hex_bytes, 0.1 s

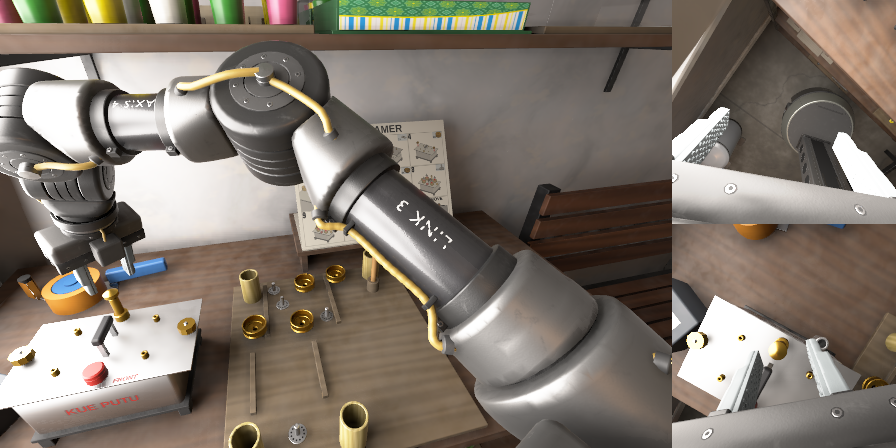R -367 337 385, -26 95 18, 58 0 82, 47. L -502 261 -57, 0 100 0, 76 0 65, 110. Base. Head -34 32. Camera 542, 0 52 85, 100 0 0

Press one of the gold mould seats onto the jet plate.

7A08F77E57EB7ED8AC6B7800800800800800800000800800800800800
